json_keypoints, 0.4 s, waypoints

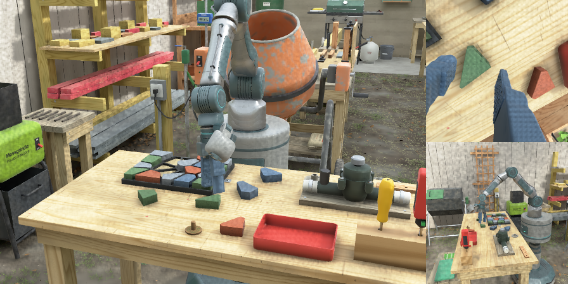R 639 -62 68, 18 11 -98, 83 52 22, 57. Base. Camera 1851 46 625, -94 -9 -33, -10 100 -1
{"arm": {"points": [617.1, -75.8, 185.4, 607.1, -82.3, 59.9, 670.9, -41.8, 76.6]}, "base": [0.0, 0.0, 0.000]}

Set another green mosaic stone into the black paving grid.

{"arm": {"points": [614.4, -77.8, 151.4, 604.2, -84.2, 25.9, 668.5, -44.3, 42.6]}, "base": [-0.1, -0.2, 0.000]}
